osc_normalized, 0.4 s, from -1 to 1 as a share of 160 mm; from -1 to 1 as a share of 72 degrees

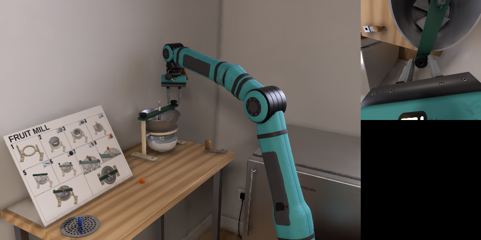R 603 -527 203, 0 0 -100, 100 9 0, 35. Camera 319 1207 689, 14 -94 -31, -99 -15 1

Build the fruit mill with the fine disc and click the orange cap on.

[0.000, 0.001, -0.003, 0.004, -0.003, -0.134, 0.57]
